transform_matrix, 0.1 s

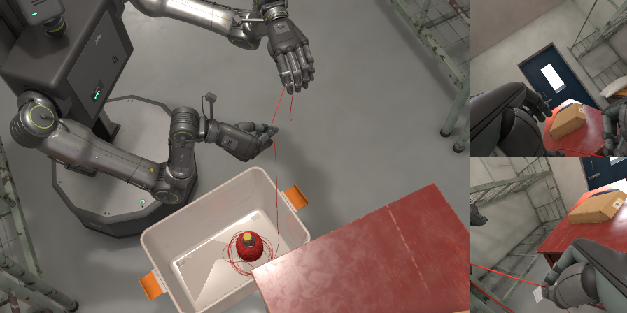R 709 -56 944, 44 73 -52, 85 -52 -1, 0, tips 14 52 148, 20 61 149, 8 53 75, -12 51 67, -26 50 60. L 735 15 1076, 39 -55 -74, -45 59 -67, 60, tips 18 -17 148, 25 -95 149, 5 -95 149, -15 -95 145, -33 -98 130. Camera 1009 -769 2321, -24 39 -89, 93 35 -9
right matrix: 0.280 0.852 0.442 0.709 0.444 -0.523 0.728 -0.056 0.851 -0.008 -0.525 0.944; gripper: 0.000; thumb: 0.014 0.052 0.148; index: 0.020 0.061 0.149; middle: 0.008 0.053 0.075; ring: -0.012 0.051 0.067; little: -0.026 0.050 0.060
left matrix: -0.807 -0.445 0.388 0.735 -0.591 0.592 -0.549 0.015 0.014 -0.672 -0.740 1.076; gripper: 0.060; thumb: 0.018 -0.017 0.148; index: 0.025 -0.095 0.149; middle: 0.005 -0.095 0.149; ring: -0.015 -0.095 0.145; little: -0.033 -0.098 0.130

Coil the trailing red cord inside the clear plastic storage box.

right matrix: 0.261 0.874 0.409 0.694 0.456 -0.485 0.746 -0.057 0.851 -0.008 -0.525 0.941; thumb: 0.022 0.085 0.132; index: 0.027 0.027 0.131; middle: 0.008 0.052 0.076; little: -0.025 0.049 0.061
left matrix: -0.796 -0.455 0.399 0.719 -0.605 0.585 -0.540 0.077 0.012 -0.671 -0.741 1.093; thumb: 0.018 -0.018 0.148; middle: 0.005 -0.094 0.149
